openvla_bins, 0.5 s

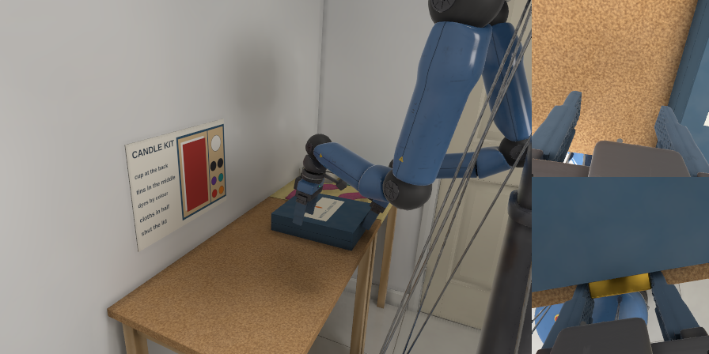R 361 155 1295, -32 82 47, 49 -28 82, 60. L 117 117 1141, -15 90 40, 49 -29 83, 78. Base. Camera 626, 0 -94 -33

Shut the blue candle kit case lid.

128 129 128 128 128 128 222 128 128 128 128 128 128 211 128 128 128
